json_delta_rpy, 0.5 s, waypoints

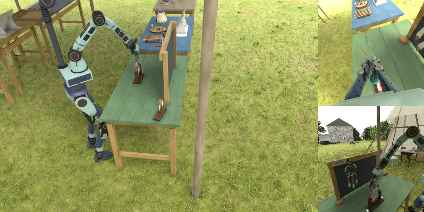R 615 48 260, 46 54 -71, 76 -65 0, 10. Base. Camera -334 -1994 1360, 39 68 -62, 85 -53 -5

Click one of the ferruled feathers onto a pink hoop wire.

{"arm": {"position": {"x": -0.4, "y": -0.2, "z": -10.5}, "rotation": {"roll": -0.3, "pitch": 0.3, "yaw": -0.1}, "grip": 0.00}, "base": {"forward": -0.1, "left": 0.0, "turn_left": 0.0}}
